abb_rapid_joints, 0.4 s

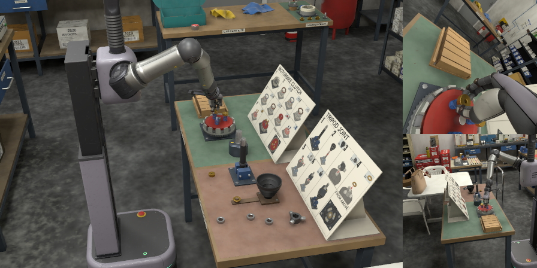R joints 122 12 32 110 32 6 -87, 457 45 98, 0 0 -100, 55 83 0, 17, tips 13 23 104, 19 53 105, 5 53 104, -8 36 47. Torso joints 798. Base. Camera 98 -1825 1123, 13 85 -52, 99 -17 -2
MoveAbsJ [122.3,12.2,31.9,109.7,31.8,6.4,-86.9], vmax, fine, tool0;
g_MoveTo 17.2;
Set_thumb [13.3,23.3,104.2];
Set_index [19.4,52.8,104.6];
Set_middle [5.1,53.2,104.1];
Set_ring [-8.3,36.0,47.1];
Set_torso [798.3];
Set_base [0.0,0.0,0.0];

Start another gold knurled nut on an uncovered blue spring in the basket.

MoveAbsJ [117.4,5.3,44.3,112.8,59.1,55.0,-55.5], vmax, fine, tool0;
g_MoveTo 2.7;
Set_thumb [14.1,47.2,95.2];
Set_index [18.4,45.7,102.6];
Set_middle [5.0,44.2,100.1];
Set_ring [-8.3,36.0,47.0];
Set_base [0.0,0.2,0.0];
